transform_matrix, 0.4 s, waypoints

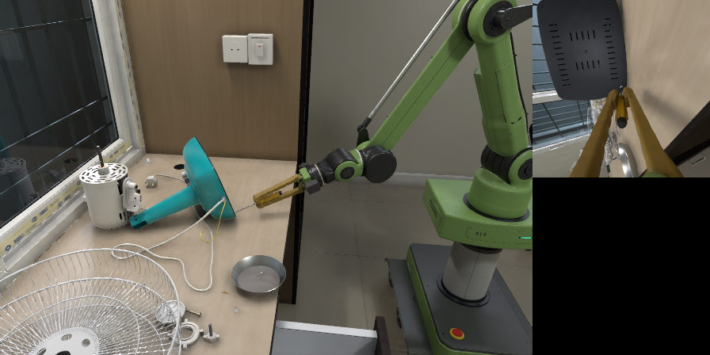R 338 -786 50, 29 -89 -36, -29 28 -92, 8. Camera 1252 -644 606, -88 -12 -46, -13 99 0
matrix: -0.911 -0.291 0.292 0.338 -0.372 0.277 -0.886 -0.786 0.176 -0.916 -0.361 0.050; gripper: 0.008

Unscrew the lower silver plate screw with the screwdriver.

matrix: -0.438 -0.850 0.294 0.341 -0.459 -0.070 -0.886 -0.787 0.773 -0.523 -0.359 0.052; gripper: 0.000
